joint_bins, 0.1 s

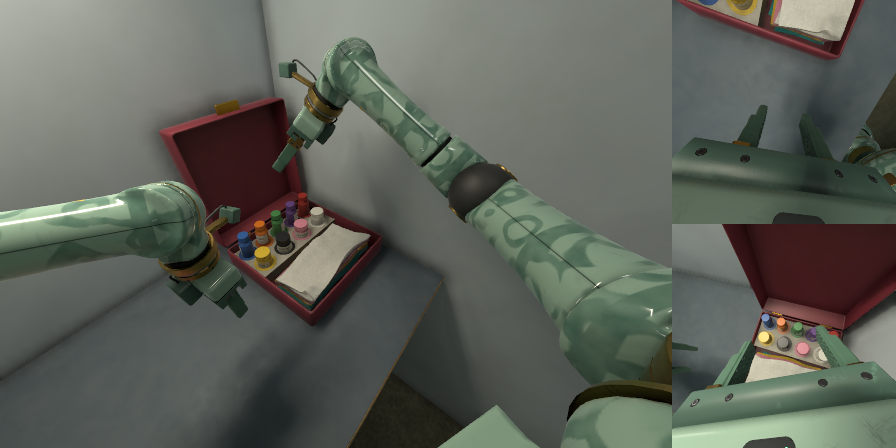R joints 81 29 -43 75 105 -102 12, 656 -162 312, 39 48 -79, 81 -59 4, 85. L joints 103 21 -101 104 116 -87 49, 450 25 169, 6 -10 -99, -86 -51 0, 46. Torso joints 318. Camera 150 -36 565, 68 -32 -66, -43 -90 0

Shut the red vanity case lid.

128 125 130 127 116 139 132 204 128 131 128 131 127 128 129 107 128
